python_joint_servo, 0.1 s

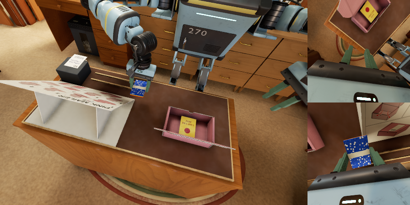R joints 131 53 -110 119 85 -78 64, 466 -253 121, 10 -5 -99, 2 -100 6, 62. L joints 137 47 -95 97 113 -85 -12, 525 206 275, 1 -26 -97, -89 -45 11, 35. Torso joints 384. Base. Camera 894 -115 625, -58 -9 -81, -25 97 7
right.servo_j([2.290, 0.921, -1.924, 2.073, 1.486, -1.359, 1.122])
right.gripper.move(0.062)
left.servo_j([2.392, 0.820, -1.656, 1.688, 1.967, -1.485, -0.210])
left.gripper.move(0.035)
torso.move(0.384)
base.move(0.000, 0.000, 0.000)

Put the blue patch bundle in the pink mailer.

right.servo_j([2.279, 0.737, -1.894, 1.966, 1.537, -1.347, 1.199])
right.gripper.move(0.060)
left.servo_j([2.390, 0.821, -1.657, 1.689, 1.967, -1.483, -0.210])
